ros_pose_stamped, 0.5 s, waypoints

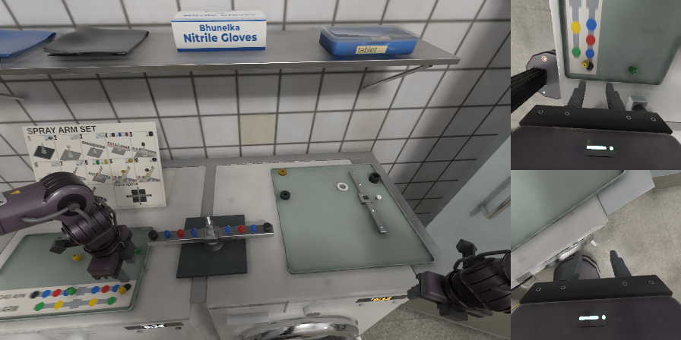R 372 -369 79, 20 -5 -98, -25 -97 0, 53. L 362 372 77, 0 1 -100, 98 18 0, 38. Base. Camera 141 14 677, 72 8 -69, 11 -99 0
right_pose: {position: {x: 0.3720, y: -0.3694, z: 0.0786}, orientation: {x: 0.987, y: -0.126, z: 0.103, w: 0.014}}
right_gripper: {position: 0.0526}
left_pose: {position: {x: 0.3624, y: 0.3715, z: 0.0771}, orientation: {x: -0.640, y: -0.768, z: -0.001, w: 0.004}}
left_gripper: {position: 0.0379}
base: {forward: 0.0000, left: 0.0000, turn_left: 0.000}

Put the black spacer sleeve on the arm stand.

right_pose: {position: {x: 0.3719, y: -0.3695, z: 0.0786}, orientation: {x: 0.987, y: -0.126, z: 0.103, w: 0.014}}
left_pose: {position: {x: 0.3623, y: 0.3713, z: 0.0773}, orientation: {x: -0.640, y: -0.768, z: -0.001, w: 0.004}}
base: {forward: -0.0077, left: -0.0360, turn_left: 0.130}
